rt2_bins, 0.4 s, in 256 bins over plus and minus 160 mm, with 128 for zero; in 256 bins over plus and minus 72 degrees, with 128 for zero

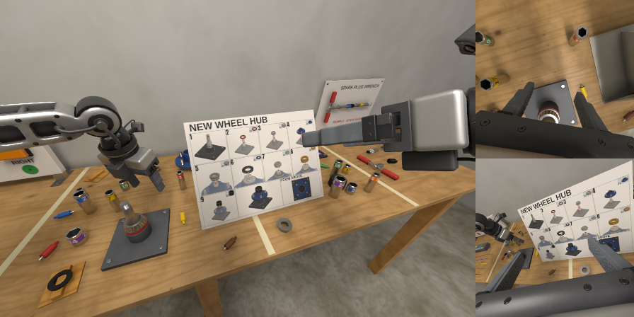R 375 -105 1163, 61 63 -48, 60 -76 -25, 110. L 421 310 976, 20 -1 -98, -7 -100 0, 70. Base. Camera 128 13 1274, 83 12 -54, 14 -99 0

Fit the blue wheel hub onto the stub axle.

0 128 128 128 128 128 128 0 204 129 140 126 104 131 69 128 128 128
